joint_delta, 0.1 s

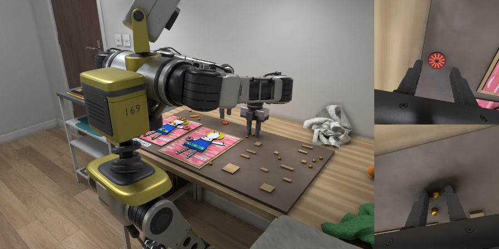R joints 79 11 -98 60 86 -76 44, 536 -63 24, 0 0 -100, 9 -100 0, 28. L joints 86 15 -104 56 95 -75 -45, 567 115 59, 1 0 -100, -100 -8 -1, 46. Torso joints 390. Base. Camera -427 -668 555, 63 67 -40, 72 -70 -3

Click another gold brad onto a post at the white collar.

R498499499497499502499500 L500501500501499501501500 B500500500
